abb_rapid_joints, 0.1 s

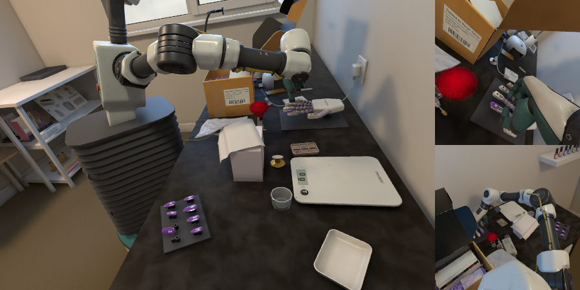R joints -12 111 71 -23 59 90, 523 -492 846, 7 -6 -100, 61 79 -1, 10, tips 18 29 106, 18 65 108, 6 43 74, -10 40 66, -21 39 60. Torso joints 137. Base. Camera -11 -1060 1195, 31 78 -55, 87 -46 -16
MoveAbsJ [-11.6,110.6,71.4,-23.1,58.5,89.9], vmax, fine, tool0;
g_MoveTo 10.2;
Set_thumb [17.8,28.8,106.0];
Set_index [17.7,65.0,108.0];
Set_middle [6.3,43.1,73.6];
Set_ring [-9.6,40.2,65.7];
Set_little [-20.9,39.0,59.6];
Set_torso [137.0];
Set_base [0.0,0.0,0.0];

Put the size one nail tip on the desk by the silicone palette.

MoveAbsJ [-8.1,109.9,70.8,-25.1,62.3,85.5], vmax, fine, tool0;
g_MoveTo 10.4;
Set_thumb [17.8,28.6,106.0];
Set_index [17.7,64.9,108.0];
Set_middle [6.3,43.1,73.8];
Set_ring [-9.7,40.0,65.2];
Set_little [-20.7,39.0,59.7];
Set_base [-0.1,-0.1,0.0];
